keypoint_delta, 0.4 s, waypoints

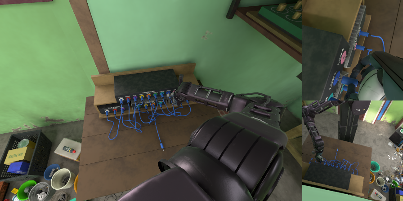R 99 613 471, -68 60 43, 70 71 11, 1, tips 13 29 90, 17 47 91, 6 37 53, -9 36 47, -18 35 42. Base. Head -41 54. Camera 745, 0 81 59, 100 0 0

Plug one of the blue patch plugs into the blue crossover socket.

R491496507513504514507498512t504522486i503479484m500500500r500500499l501499501 B500500500 E500500
